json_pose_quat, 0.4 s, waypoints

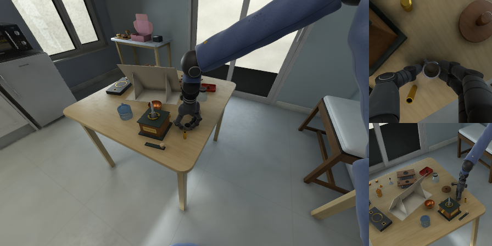R 696 -34 27, 13 4 -99, 38 -92 1, 39, tips 0 -32 176, 15 30 178, -15 31 178. Base. Camera 139 -6 555, 74 -2 -68, -3 -100 0
{"arm": {"position": [0.696, -0.034, 0.027], "rotation": [0.007, -0.978, -0.195, -0.070], "gripper": 0.039, "thumb": [0.000, -0.032, 0.176], "index": [0.015, 0.030, 0.178], "middle": [-0.015, 0.031, 0.178]}, "base": [0.000, 0.000, 0.000]}

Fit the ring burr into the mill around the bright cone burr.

{"arm": {"position": [0.696, -0.034, 0.033], "gripper": 0.019, "thumb": [0.000, -0.015, 0.172], "index": [0.015, 0.016, 0.174], "middle": [-0.015, 0.018, 0.174]}}
